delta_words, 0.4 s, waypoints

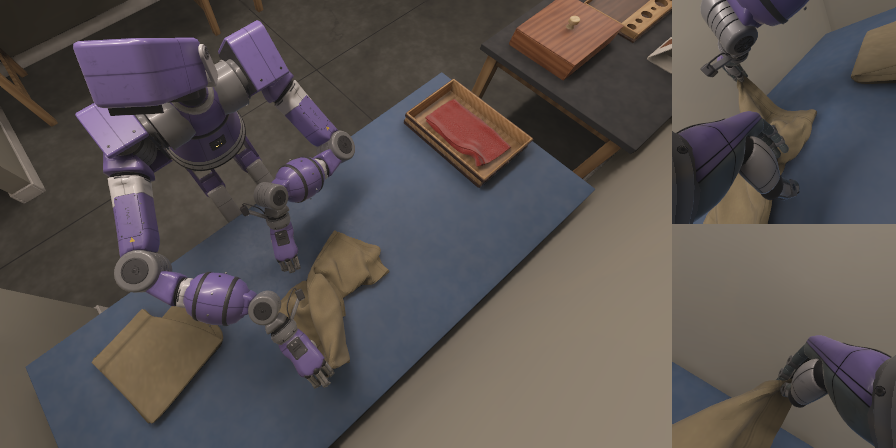R -51 886 -22, 35 84 -42, 54 -55 -64, 0, tips 11 49 120, 22 55 125, 3 59 126, -12 50 122. L -178 957 289, 1 100 -3, -26 4 96, 44, tips 15 -17 125, 21 -76 125, 4 -76 125, -12 -77 122. Base. Camera 1059, -3 92 38, 100 3 0

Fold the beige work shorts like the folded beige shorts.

R right 0 tipaway 0t509526485i497480490m501487494r500500500 L left 25 down 8 near 64 ccw 5 close 1t500499500i500500500m500501500r500501500 B500500500
